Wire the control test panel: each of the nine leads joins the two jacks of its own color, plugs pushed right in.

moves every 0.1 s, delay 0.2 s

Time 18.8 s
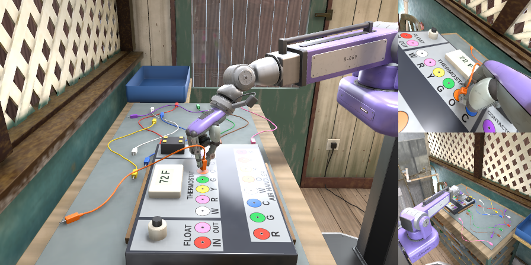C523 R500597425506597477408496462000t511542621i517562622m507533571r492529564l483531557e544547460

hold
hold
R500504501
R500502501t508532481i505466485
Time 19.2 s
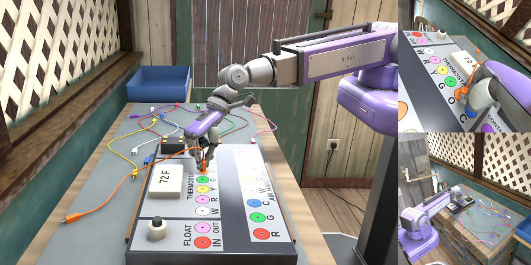C523 R500598426508597478413497451000t512542621i517562622m507533571r492529564l483531557e541548462

R500499501t507528485i504471489
R500498501t507525487i504475491
R500498501t506522489i502478493
R500498502t505515494i502486497l501500500
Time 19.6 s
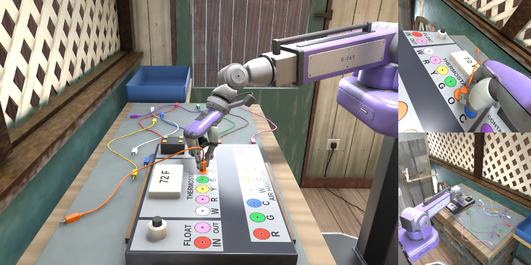C523 R500598426509597478413497451000t512542621i517563622m507533571r492529564l483531557e541548462

R500498502t505509497i501493499
Ri501492498
Rt503508497i501493499
Rt500503499i500497500r500500499l500500501
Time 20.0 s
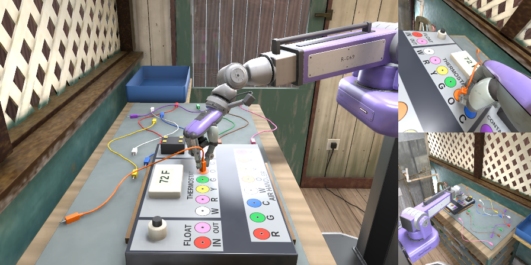C523 R500598426509597479413497451000t512541622i516563622m507533571r492529564l483531557e541547462

R500500501t499500500i500499500m499500500r500500501l500500501
Ri499500500m500500501r500500501l500500501
Rt500500499i500501500m501500500r499500500l501500500
Rt500499499i500501500m501500500r500500499
Rt500497499i500503500
Rt501492500i499506501m499500504r500500503l500500502
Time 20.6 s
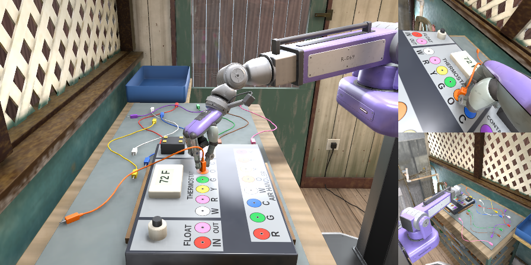C523 R499598426509597479413497451000t512539622i515565623m507533571r492529565l483531557e541547462

R501497501t502490500m499501506r499501506l500500505
R501492502t503493500i500502500m499502511l500501510
R500484503499499500500i500498500m500502507l500501506
R499474505i500497500m500503505r500500506
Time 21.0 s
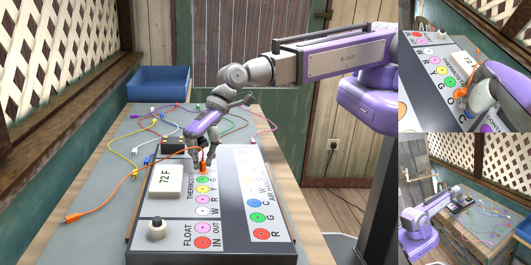C523 R499598426509597479413497451004t512533622i515570623m507533574r492529567l483531559e541547462

R498466505500500500500i500497500m500501503r500500505l500501502
R496459504500502499500i500497500m499501505r500500505l500501503
R493459501499504499500t500501501i500497500m500500505r499502504l500501506
R488468497498507498500t500501500i500497500
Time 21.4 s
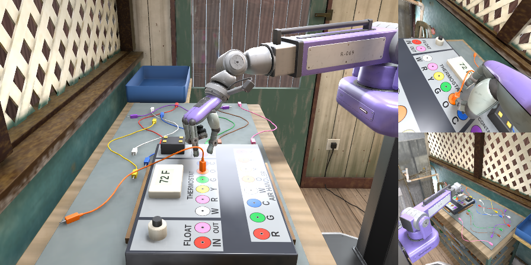C523 R499585427509597478413497451007t515529621i515567623m507536582r492530575l482532565e540536464

R483478493497509497500t502514496i502484497m500499499r500500499l500500502
R478487488496512497500t500501500i500498500m500500501r501500500l500500502
R476495485495514497500t500500501r500500499
R475500484494516498500
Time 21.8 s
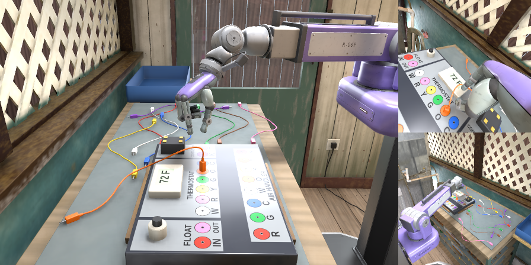C523 R494574425510596475409499459002t515532621i516562622m507536586r491531578l482532570e536528461

R475502484494516499500r499500500
R475505484494515499500
R475508484493515500500
R476511484493516501500
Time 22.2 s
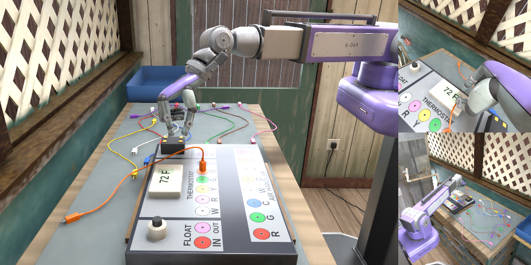C523 R483573418507594466402500481002t515532622i516563622m506536587r491531578l482532570e529529454

R476512485494516501500
R475513485494515501500
R475513484494515501500
R476513484494516501500
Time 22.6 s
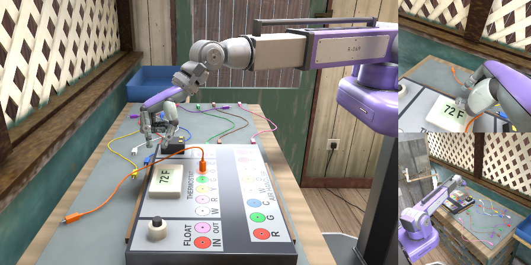C523 R471578410498590456400500503003t515532622i516563622m506536587r491531579l482532571e523534445

R476513484494516502500
R476513484494516502500
R476513485494516502500
R476513485494516503500
